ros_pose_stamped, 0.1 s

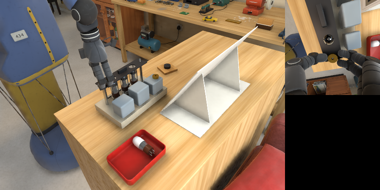R 713 -62 151, 1 0 -100, 90 -43 1, 27, tips 0 -25 159, 15 24 160, -15 24 160. Camera 1225 -464 593, -48 60 -63, 81 58 -7
pose: {position: {x: 0.7126, y: -0.0616, z: 0.1508}, orientation: {x: 0.845, y: 0.534, z: 0.003, w: 0.002}}
gripper: {position: 0.0269}
thumb: {thumb_x: 0.0000, thumb_y: -0.0254, thumb_z: 0.1587}
index: {index_x: 0.0152, index_y: 0.0240, index_z: 0.1597}
middle: {middle_x: -0.0152, middle_y: 0.0239, middle_z: 0.1604}

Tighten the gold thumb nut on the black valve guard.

pose: {position: {x: 0.7137, y: -0.0625, z: 0.1507}, orientation: {x: 0.847, y: 0.532, z: 0.003, w: 0.002}}
gripper: {position: 0.0264}
thumb: {thumb_x: 0.0000, thumb_y: -0.0250, thumb_z: 0.1586}
index: {index_x: 0.0152, index_y: 0.0237, index_z: 0.1596}
middle: {middle_x: -0.0152, middle_y: 0.0237, middle_z: 0.1605}
